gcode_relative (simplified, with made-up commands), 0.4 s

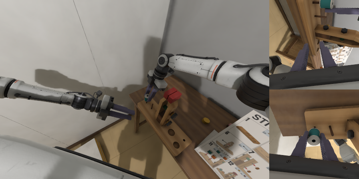R 527 34 92, -14 21 -97, -83 -55 0, 35. L 371 103 102, 19 -88 -44, 35 -36 86, 33. Base. Head 15 47. Camera 147 21 562, 66 18 -73, 26 -97 0

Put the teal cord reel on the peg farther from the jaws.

T1 G91 G1 X0.8 Y-0.3 Z-9.1 A0.0 B0.0 C0.0 S24.9
